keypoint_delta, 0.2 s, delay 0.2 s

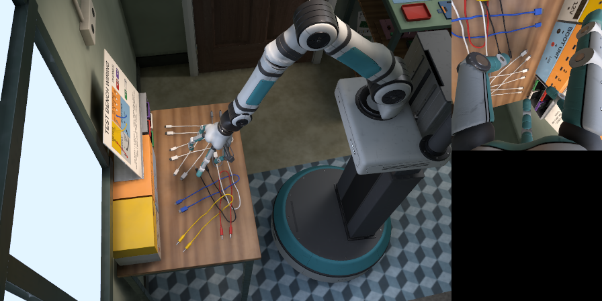R -83 1386 797, -49 87 -4, -75 -40 52, 87, tips 0 -58 147, 111 -36 131, 28 39 147, -28 39 147, -113 -37 129. Base. Camera 2360, 0 87 50, 100 0 0

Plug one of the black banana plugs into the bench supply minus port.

R476512501518499544543532462t500516497i502500499m489485486r511485486l500500500
